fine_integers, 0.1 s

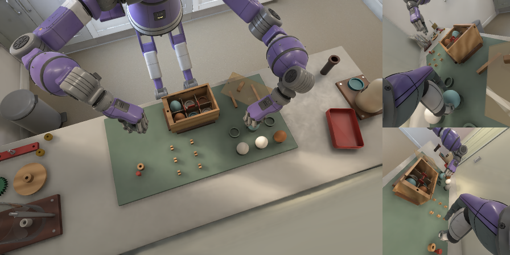R 566 -205 167, 29 -11 -95, 34 94 0, 17, tips 15 24 124, 15 69 126, 6 43 74, -10 40 66. L 627 208 64, 17 0 -98, 0 100 0, 19, tips 16 -23 124, 16 -70 125, 7 -44 69, -10 -40 61. Base. Camera 888 -88 825, -38 8 -92, 30 95 -4
56586,-20512,16746,4901,27841,-764,1691,1486,2439,12446,1491,6912,12570,630,4346,7394,-1001,4028,6587,62718,20820,6405,51,29659,39,1897,1560,-2303,12408,1552,-7004,12514,656,-4394,6917,-992,-4044,6111,0,0,0

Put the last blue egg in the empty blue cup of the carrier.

56575,-20518,16756,4900,27839,-763,1716,1496,2419,12470,1470,6897,12567,621,4335,7367,-1004,4028,6598,62718,20819,8705,53,29653,38,416,1640,-3544,12124,1703,-5771,12248,655,-4393,6720,-993,-4042,5909,1,1,0
